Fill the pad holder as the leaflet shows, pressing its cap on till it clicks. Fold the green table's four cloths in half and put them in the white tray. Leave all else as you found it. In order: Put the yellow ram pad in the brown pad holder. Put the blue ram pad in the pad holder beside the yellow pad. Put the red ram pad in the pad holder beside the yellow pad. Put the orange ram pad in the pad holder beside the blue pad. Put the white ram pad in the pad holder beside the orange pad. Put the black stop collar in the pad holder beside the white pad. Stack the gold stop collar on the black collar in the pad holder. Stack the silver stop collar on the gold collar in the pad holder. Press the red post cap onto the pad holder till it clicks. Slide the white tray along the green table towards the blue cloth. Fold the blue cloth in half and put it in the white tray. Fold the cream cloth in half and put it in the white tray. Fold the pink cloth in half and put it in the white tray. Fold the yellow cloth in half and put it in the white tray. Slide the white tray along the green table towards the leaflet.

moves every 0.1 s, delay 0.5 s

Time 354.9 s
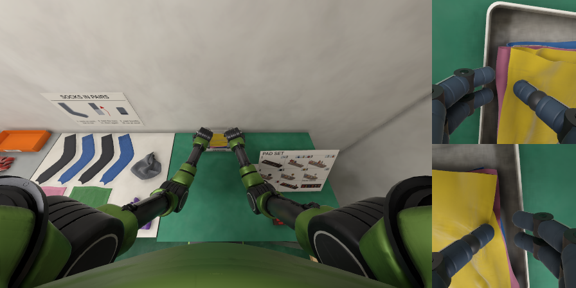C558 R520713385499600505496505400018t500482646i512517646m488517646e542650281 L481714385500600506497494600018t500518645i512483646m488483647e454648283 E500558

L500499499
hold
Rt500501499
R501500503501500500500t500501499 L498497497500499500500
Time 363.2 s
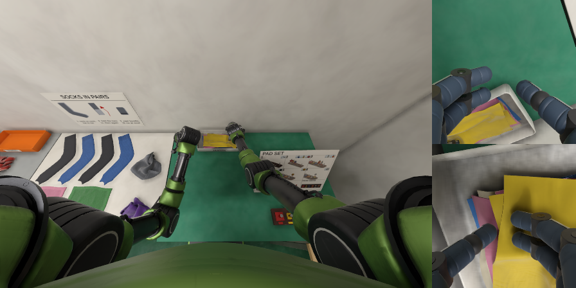C558 R525723408500598518496518402013t500484645i512515647m488515647e540638302 L453684356499600505418496558023t500521645i512480647m488480647e446655263 E500558

R501483495 L519516529503513501500t500500501i500501501m500501501
R501485494 L519515529504512501500t500497499i500502499m500503499
R501491494 L519515530504512501500t500491497i500507498m500507498
R501493494499500500500 L519516530504513501500t500501500i500500501m500499500
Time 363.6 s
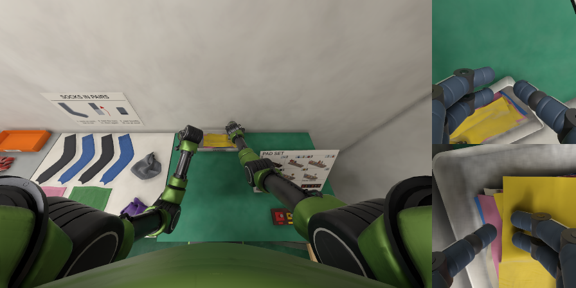C558 R524722410500598521496521402013t500484645i512515647m488515647e540637303 L457688363499600507424495565017t500517645i512483646m488484646e447654267 E500558

R502493492 L519516530504513501500
R502491491498501500500 L519516530504513501500t500505502
R503490490 L518516529503512501500i500499500
R503489489498500500500 L519516529504512501500
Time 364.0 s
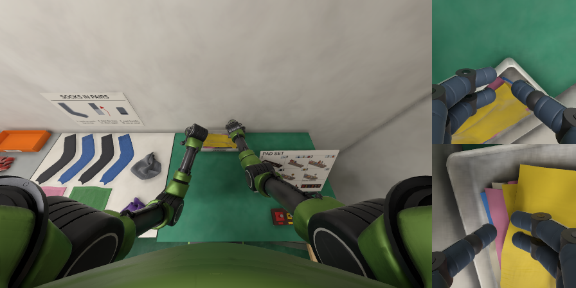C558 R524717409500598521496521402013t500484645i512515647m488515647e540640299 L464694374499599510436492576013t500516645i512485646m488486646e450653273 E500558

R503489488 L519517528504512501500
R503488489498500500500 L520519527504511501500
R502489489498500500500 L520520526504510501500
R502489489498500500500 L520521526505510502500
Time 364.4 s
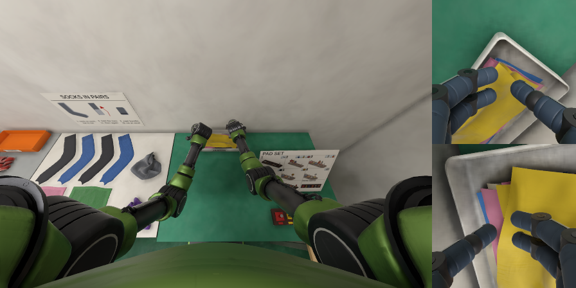C558 R525715407500598520496520402013t500484645i512515647m488515647e541642296 L471701385499599514449487585013t500516645i512485647m488485646e453650280 E500558

R503490489498500500500 L518521525505509502500
R503490489498500500500 L515523520504507501500
R502491491 L511523515503505500500
R501493493499500500500 L506520508
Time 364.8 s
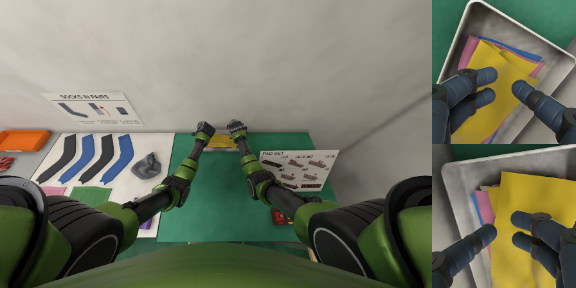C558 R526711403500598518496518402013t500484645i512515647m488515647e542644292 L478707396500598518462483591014t500516645i512485646m488485646e456646289 E500558

R501495495499500500500 L502514503
L500508499
R500498498
hold
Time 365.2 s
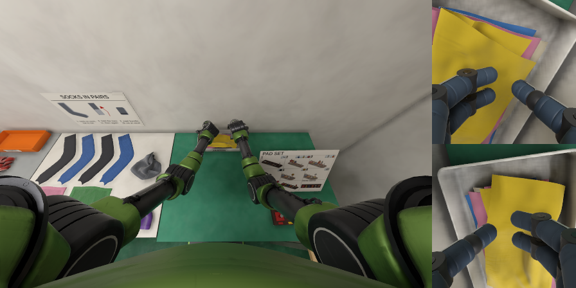C558 R527708400500599516496516401013t500484645i512515647m488515647e543646289 L484714404500597522472479593014t500516645i512485646m488485646e461639299 E500558

hold
hold
hold
hold
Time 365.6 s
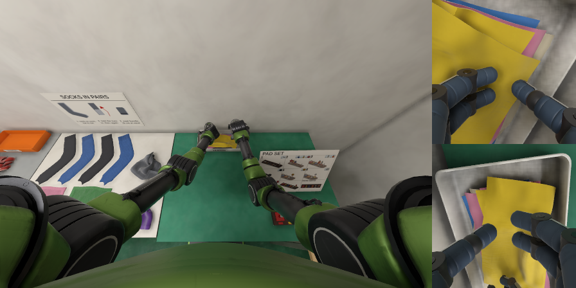C558 R527706398500599514496514401013t500484645i512515647m488515647e543647287 L486721408501597524475477594014t500516645i512485646m488485646e463633305 E500558

L499498498
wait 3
L499498499500500501500
L498499499
L497499498
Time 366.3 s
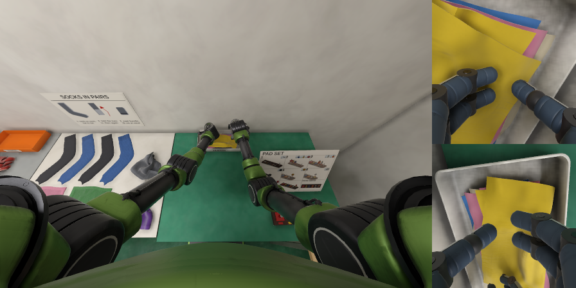C558 R527706398500599514496514401013t500484645i512515647m488515647e543647287 L486722408501597524475477594014t500516645i512485646m488485646e463633305 E500558

L495500496
L494500495
L494499495
hold
hold
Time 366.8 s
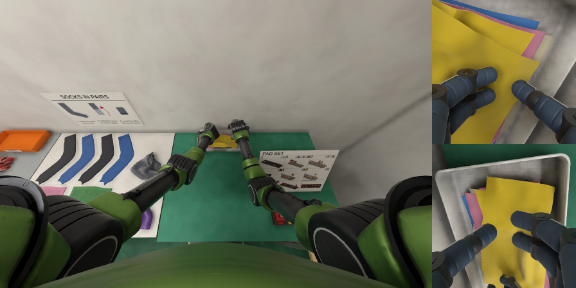C558 R527706398500599514496514401013t500484645i512515647m488515647e543647287 L486722408500597524475477594014t500516645i512485646m488485646e463633305 E500558

L499498498
hold
hold
L500500499
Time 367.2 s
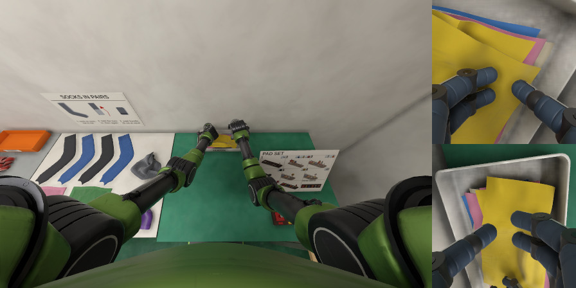C558 R527706398500599514496514401013t500484645i512515647m488515647e543647287 L484722407500597524475477594014t500516645i512485646m488485646e462635303 E500558

L501501499
L501501499
L500501498
L497500497
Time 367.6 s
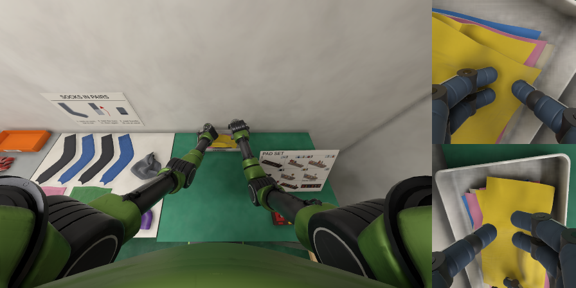C558 R527706398500599514496514401013t500484645i512515647m488515647e543647287 L484722406500597524475477594014t500516645i512485646m488485646e462636302 E500558

L495499495
L494499494
L495499495
L497499496
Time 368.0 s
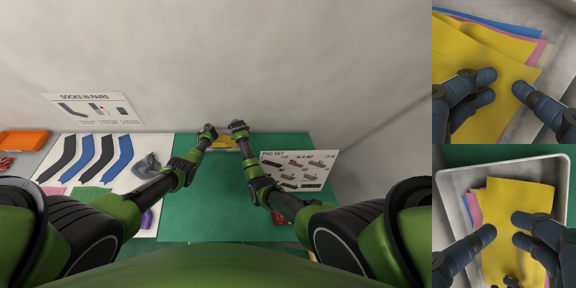C558 R527706398500599514496514401013t500484645i512515647m488515647e543647287 L485723407500597524475477594014t500516645i512485646m488485646e462635303 E500558

hold
hold
L500498499
hold
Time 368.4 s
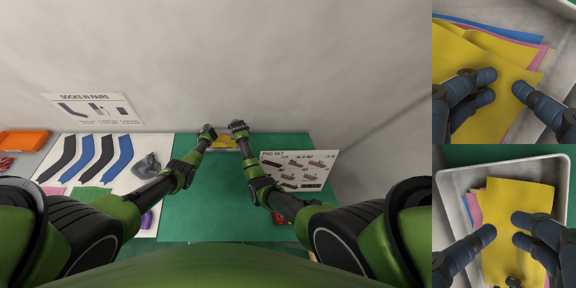C558 R527706398500599514496514401013t500484645i512515647m488515647e543647287 L483723406500597524475477594014t500516645i512485646m488485646e461636302 E500558

hold
L502499501
L503499503
L504499503
L503501502
L500500499
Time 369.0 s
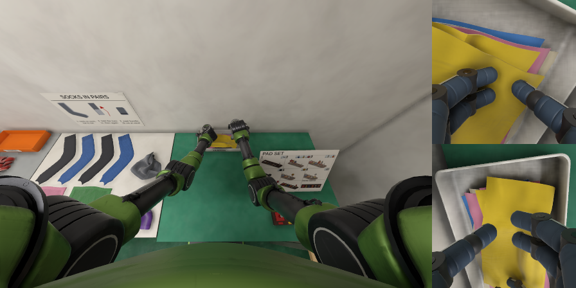C558 R527706398500599514496514401013t500484645i512515647m488515647e543647287 L483723405500597524475477594014t500516645i512485646m488485646e460637301 E500558

L497499497
L494499494
L494499494
hold
